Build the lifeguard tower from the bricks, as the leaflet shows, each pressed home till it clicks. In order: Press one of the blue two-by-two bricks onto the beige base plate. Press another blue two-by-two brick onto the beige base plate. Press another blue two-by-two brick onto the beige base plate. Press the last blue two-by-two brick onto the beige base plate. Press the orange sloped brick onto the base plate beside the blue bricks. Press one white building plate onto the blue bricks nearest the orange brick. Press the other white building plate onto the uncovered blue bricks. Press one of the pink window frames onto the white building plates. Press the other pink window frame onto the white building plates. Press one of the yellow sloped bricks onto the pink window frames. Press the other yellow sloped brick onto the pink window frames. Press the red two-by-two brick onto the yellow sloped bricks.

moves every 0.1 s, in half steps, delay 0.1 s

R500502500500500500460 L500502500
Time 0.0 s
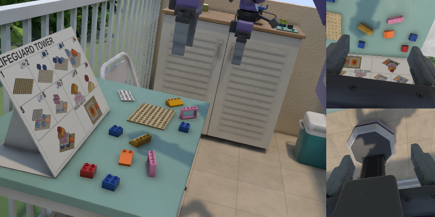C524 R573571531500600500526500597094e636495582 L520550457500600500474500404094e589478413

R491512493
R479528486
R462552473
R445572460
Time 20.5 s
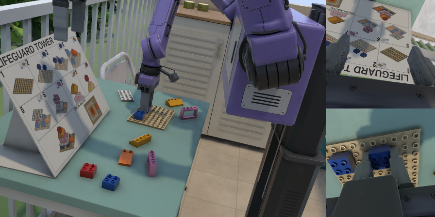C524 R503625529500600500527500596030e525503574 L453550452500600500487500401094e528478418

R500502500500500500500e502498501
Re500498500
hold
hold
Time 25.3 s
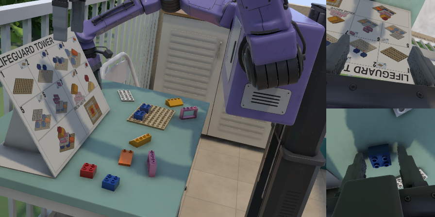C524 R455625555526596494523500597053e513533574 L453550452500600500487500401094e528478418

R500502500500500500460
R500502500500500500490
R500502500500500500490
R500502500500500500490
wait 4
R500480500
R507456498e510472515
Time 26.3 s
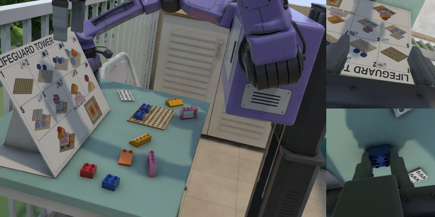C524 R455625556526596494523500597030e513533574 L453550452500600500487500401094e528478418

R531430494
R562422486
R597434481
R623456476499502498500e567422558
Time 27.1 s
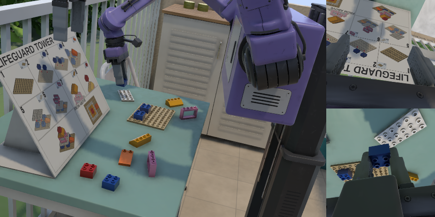C524 R482611550526596493524500597030e528513587 L453550452500600500487500401094e528478418

R632504437e538466513
R625506424501504498500e521468498
R615510413e503472480
R606518407
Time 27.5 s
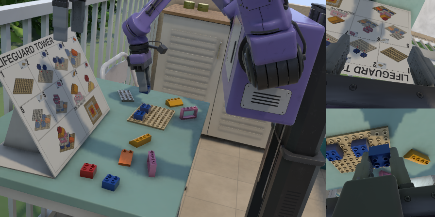C524 R506611537526596493526500597030e535505589 L453550452500600500487500401094e528478418

R589534417499502498500
R568548434
R542550460
R520544481
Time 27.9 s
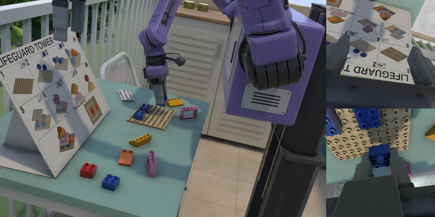C524 R518616526527596493527499596030e531504584 L453550452500600500487500401094e528478418

R505528495
hold
hold
hold
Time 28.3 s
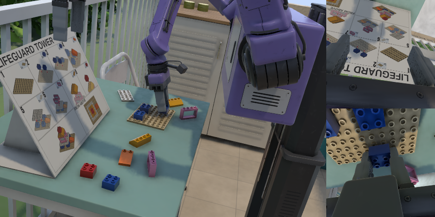C524 R519620525527596492527500596030e527506580 L453550452500600500487500401094e528478418

hold
R501506498
R501510498
R500512500
R500512500e495510503
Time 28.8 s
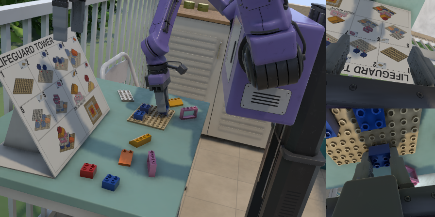C524 R519621524527596492527500596030e527506580 L453550452500600500487500401094e528478418

R500514500
R500514500
R500516500
R500516500
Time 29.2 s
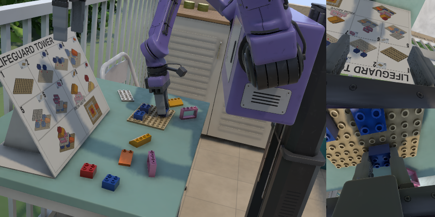C524 R519623525527596492527500596030e525508580 L453550452500600500487500401094e528478418

R500516500
R500520500
R500520500
R500524500
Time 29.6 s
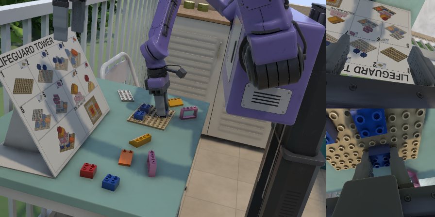C524 R519624525527596493527500596030e525508580 L454550452500600500487500401094e528478418

R498502499
hold
hold
R500502500
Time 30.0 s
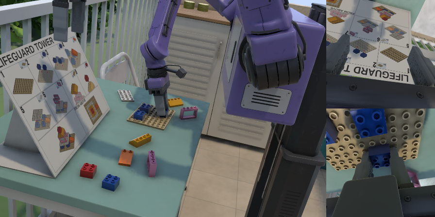C524 R519624525527596493527500596030e525508579 L453550452500600500487500401094e528478418

hold
hold
R500502500500500500540
R500502500500500500540
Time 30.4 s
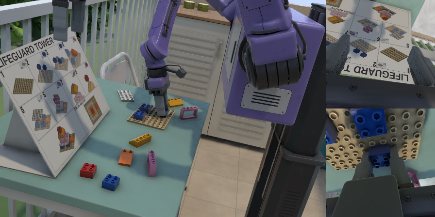C524 R519624524527596493527500596030e525508579 L453550452500600500487500401094e528478418

R500502500500500500540
R500502500500500500525
hold
hold
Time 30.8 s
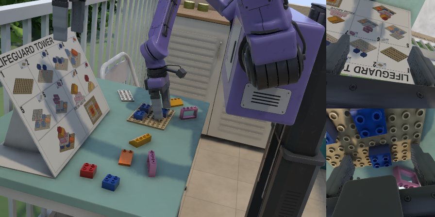C524 R519624525527596493527500596094e525508579 L453550452500600500487500401094e528478418

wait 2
R499482502 L511524491500502500460
R492462506 L524546480500508500500
R467444522 L538574467500526500500
R437442539499498502500e541488540 L547586459500546500500
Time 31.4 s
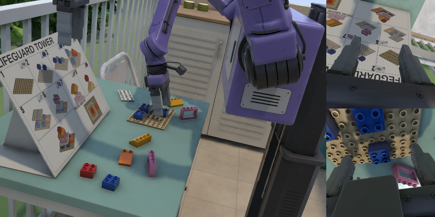C524 R518619526527596493527500596094e528505581 L456555450500600500483500401054e529478415

R410456556501494504500e532502542 L547590457500564500500
R394472568500488508500e521514537 L544588460500574500500
R386488574501482511500e506520524 L541584464500578500500
R381496577501478513500e499524518 L542584462500578500500
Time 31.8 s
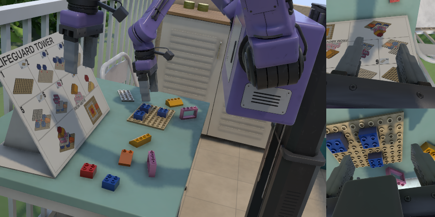C524 R504613534524597493523501597094e532506586 L463568443500600500452500413054e530479407

R381500577502478515500e492528512 L544582462500578500500
R381502577502478515500e489530509 L544582462500578500500
R382502575502476517500e486530506 L541582464500578500500
R382502575502476517500e482532503 L541582464500578500500
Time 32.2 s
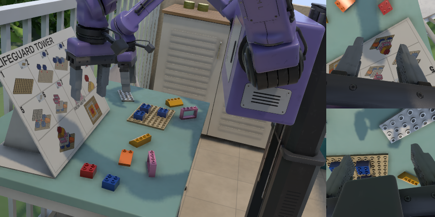C524 R484612547517598496511502599094e531510589 L470582437500600500418500443054e528483396

R380502575502476517500e479536500 L542582462500578500500
R379502577502476517500e476538496 L544582462498578499500
R379502577502476517500e472542490 L544582462500576500500
R382502575502478517500e471542486 L544584462500576500500
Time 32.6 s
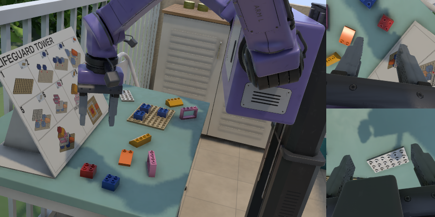C524 R465612560509600498497502600094e528516590 L477595431500600500401500484054e526490385

R382500573502480515500e464550480 L544588460500572500500
R387500571503486513500 L547592457500564500500
R403500560502490509500 L544584462500544500500e496546462
R423504547 L538570469500524500500e497534474
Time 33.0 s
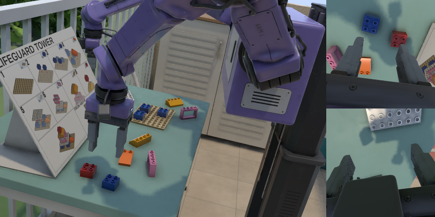C524 R444611573501600499486501599094e521526585 L485611423500600500404500527054e525501375

R453504527 L524544482e497520487
hold
hold
R498502499
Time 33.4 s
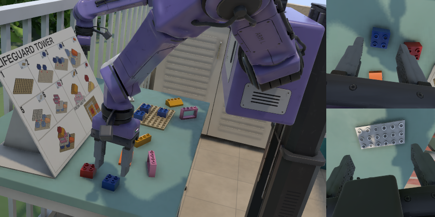C524 R438611577500600500484500599094e517530582 L488616421500600500405500531054e525504373

L501502498
hold
L501512498
L500526500500498500500
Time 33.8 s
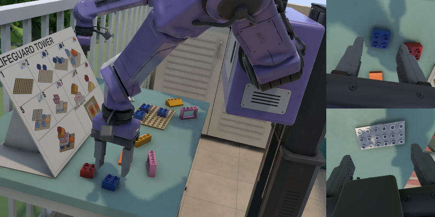C524 R438611577500600500484500599094e517530582 L488617421500600500405500531054e525504373

L500540500
L500548500
L500544500
L500536500
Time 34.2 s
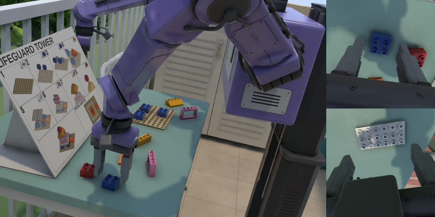C524 R438611577500600500484500599094e517530582 L488623421500600500405500530054e521505374

L502524501
L500514500
hold
hold
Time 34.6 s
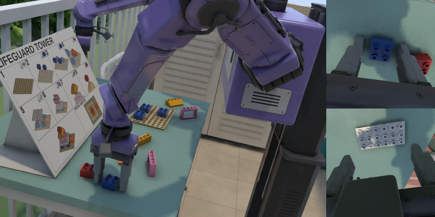C524 R438611577500600500484500599094e517530582 L488626421500600500405500530054e518507376

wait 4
L500504500
hold
hold
hold
L502502501500500500460
L502502501500500500460e501502496
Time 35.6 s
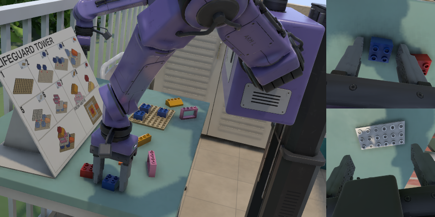C524 R438611577500600500484500599094e517530582 L488627421500600500405500530054e518508376

L502502501500500500460e501502496
L500502500500500500490e501502496
L500502500500498500490e502500499
L500502500500498500490e502500501
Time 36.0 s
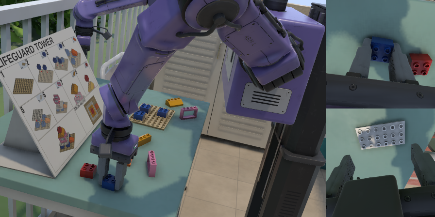C524 R438611577500600500484500599094e517530582 L488627421500600500405500530031e518508375

Le502500501
hold
hold
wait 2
L501480502
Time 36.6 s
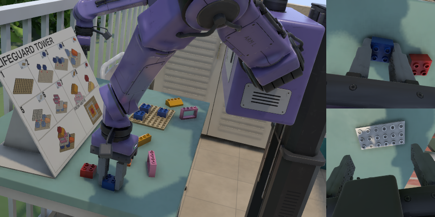C524 R438611577500600500484500599094e517530582 L488627421500600500404500529031e518508375

L503458511
L513442545e514462516
L525444582e492458543
L533460613e467460574
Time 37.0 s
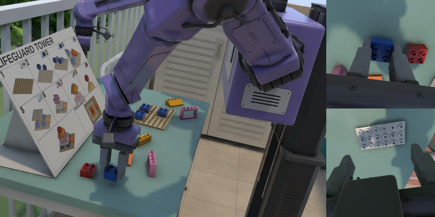C524 R438611577500600500484500599094e517530582 L489619426500600500404500529031e520503378

L539478631e451466596
L541494638500500500500e442476613
L542502640
L544506641502498501500
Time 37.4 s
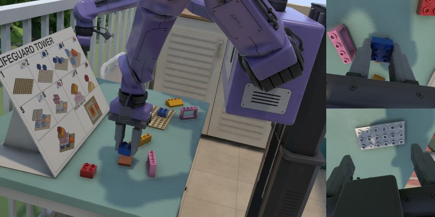C524 R438611577500600500484500599094e517530582 L495616445500600499404500529031e514498390

L544506641502498499500
L544506641502498499500e469504626
L542506642e479510623
L544506643e486514620
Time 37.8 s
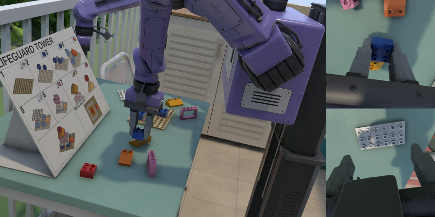C524 R438611577500600500484500599094e517530582 L502616468500600499404500528031e506497413

L544506641502498501500e494518621
L544506641
L542506640
L539512629
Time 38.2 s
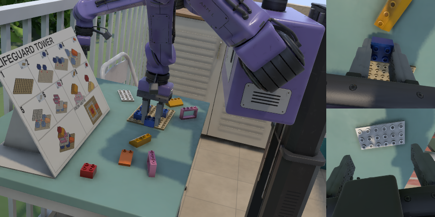C524 R438611577500600500484500599094e517530582 L509617491500600499404500527031e505499433

L533518613
L524526579
L513530545
hold
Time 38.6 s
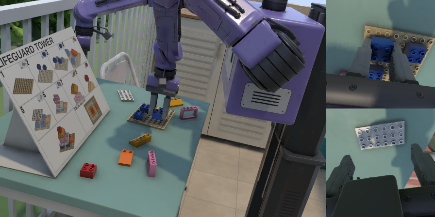C524 R438611577500600500484500599094e517530582 L514620508500600499404500527031e507504449

L499514504
hold
L500504500
hold
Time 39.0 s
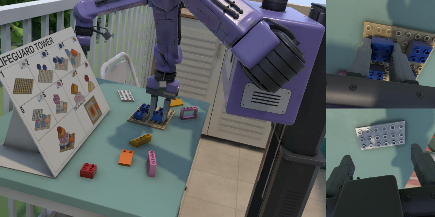C524 R438611577500600500484500599094e517530582 L515622509500600500404500527031e507506452

hold
L500504500
L500506500
L499510502e493508496
L499512502e492512498
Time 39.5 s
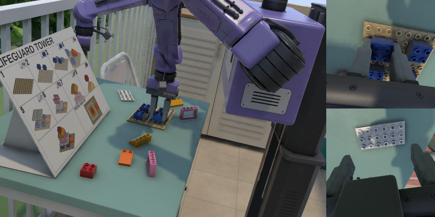C524 R438611577500600500484500599094e517530582 L515622509500600500404500527031e507507452

L500514500e492510498
L498514499e498506501
L501514498e499506504
L500514500e500506506
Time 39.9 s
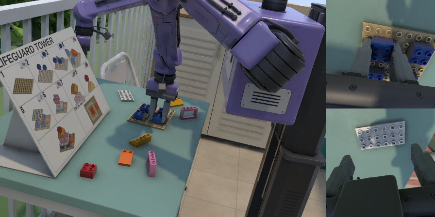C524 R438611577500600500484500599094e517530582 L515624509500600500404500527031e506508452

L500516500e497508503
L500520500e493514502
L500522500501500498500e488520499
L500524500e487522496
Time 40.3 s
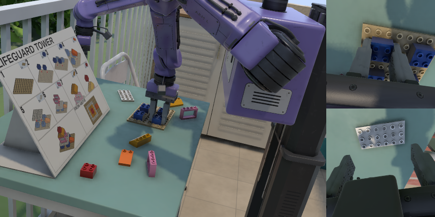C524 R438611577500600500484500599094e517530582 L514625509499600500404499527031e506509453

L500528500e487524501
L500532500e491524504
L500504500e502496501
hold
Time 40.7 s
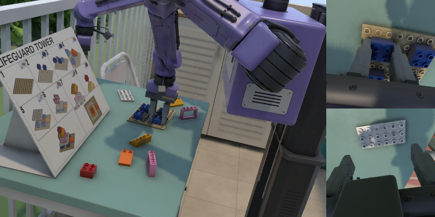C524 R438611576500600500484500599094e517530582 L514625509499600500404499527031e504511451

hold
hold
hold
hold
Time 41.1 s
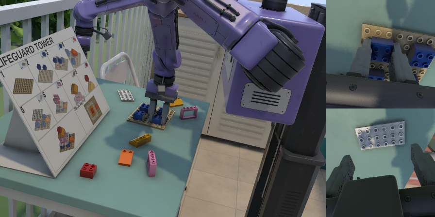C524 R438612577500600500484500599094e517530582 L514625510500600500404500527031e505510452

L501504498498500499523
hold
L500504500
hold
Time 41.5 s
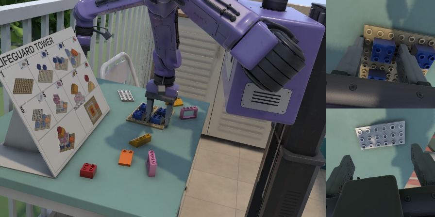C524 R438611577500600500484500599094e517530582 L514625509500600500404500527054e505510452

hold
hold
L498486491
L492468477
L480458443502498501500
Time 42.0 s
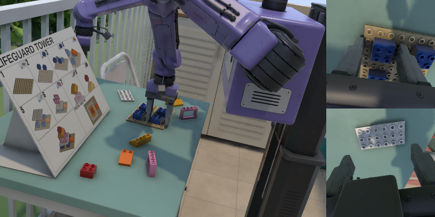C524 R438611577500600500484500599094e517530582 L514623508500600499404500527054e505509451

L469462409500496500500
L462470382500490500500e492456392
L458478372500486500500
L456484367500484500500
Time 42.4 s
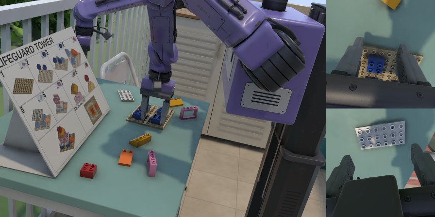C524 R438611577500600500484500599094e517530582 L508617492500600500403500523054e504501435

L456486366500482500500
L454488365498482499500e516478374
L457488364498482499500e523486371
L456490366498486499500e527494371
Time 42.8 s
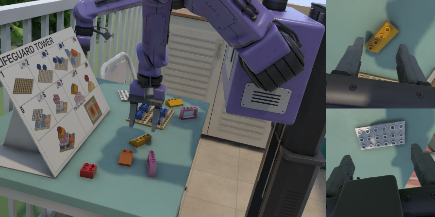C524 R438611577500600500484500599094e517530582 L502615473500600501401500514054e505497420

L457496370498488499500e533500379
L467510395
L477526425
L486526461
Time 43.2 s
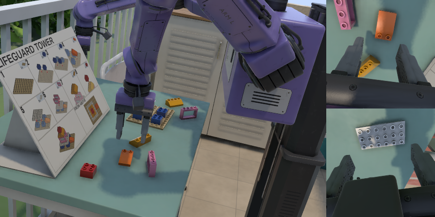C524 R438611577500600500484500599094e517530582 L495614453500600501400500508054e510497399

hold
L497506495
L501502498
hold
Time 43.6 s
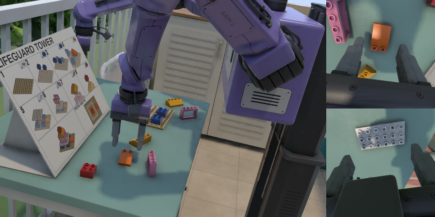C524 R438611577500600500484500599094e517530582 L494617449500600500400500508054e510499397

hold
L500518500
L500534500
L500548500
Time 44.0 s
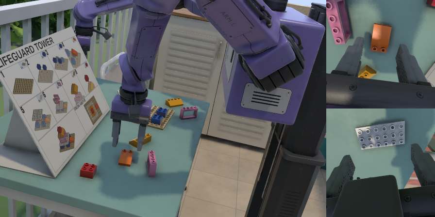C524 R438611577500600500484500599094e517530582 L494618449500600500400500508054e510499397

L502548501
L500540500
L500530500
L500520500
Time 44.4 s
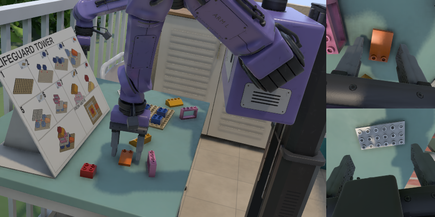C524 R438611577500600500484500599094e517530582 L494625449500600500400500508054e505503402

Le495508495
hold
hold
hold
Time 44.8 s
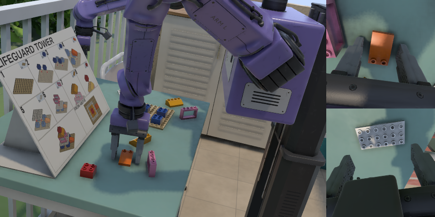C524 R438611577500600500484500599094e517530582 L494626449500600500400500508054e504504402

L502502499500500500460
L502502501500500500460
L500502500500500500460
L500502500500500500490
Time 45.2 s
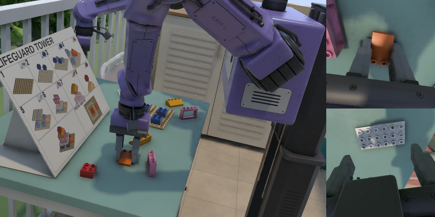C524 R438611577500600500484500599094e517530582 L494626449500600500400500508030e504504401

L500502500500500500490
L500502500500500500490
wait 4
L501480502
L504458509
L510442540500504500500
L518442571500514500500
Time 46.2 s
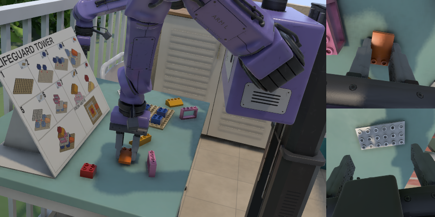C524 R438612577500600500484500599094e517530582 L494624450500600500400500508030e506502401

L519456590500536500500
L517474588500556500500e484508537
L515488575501572498500
L515496560502578499500
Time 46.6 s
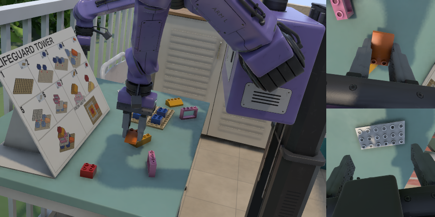C524 R438611577500600500484500599094e517530582 L497615462500600499403500524030e506498407

L512498553502578499500
L511500551502578501500
L510500553500578500500e478530521
L510500553500578500500
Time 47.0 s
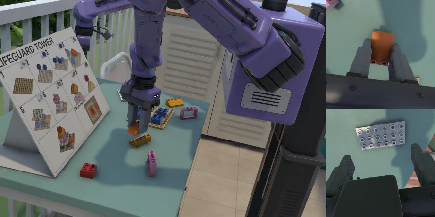C524 R438611577500600500484500599094e517530582 L499614473500600500426500568030e501504411

L510502553500578500500
L511502551502578501500
L511500551502578501500
L513500551502578501500e483532524
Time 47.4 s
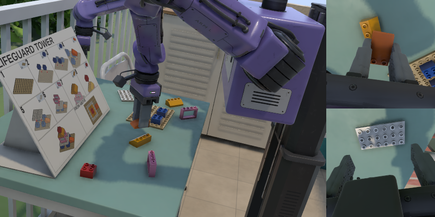C524 R438611577500600500484500599094e517530582 L501614480500600499458501591030e499508415

L513500551500578500500
L510502553500578500500
L510500553500578500500
L510500553502578501500
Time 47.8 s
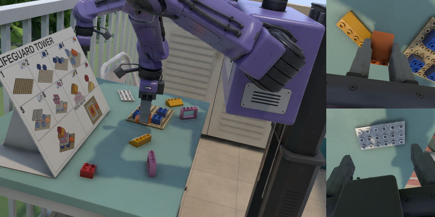C524 R438611577500600500484500599094e517530582 L503614489500600499502501600030e496513420

L513500551502578501500e488534530
L511500551502578501500e490534530
L511500551500578500500e490538530
L511502551500578500500
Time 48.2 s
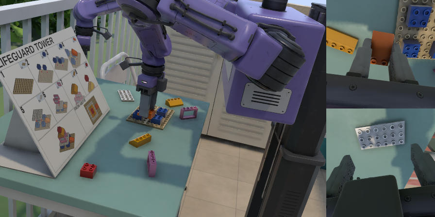C524 R438611577500600500484500599094e517530582 L505614498500600500546500589030e494518425

L512500553500578500500
L512500553500578500500
L511500551500578500500
L511502551500578500500e497538534
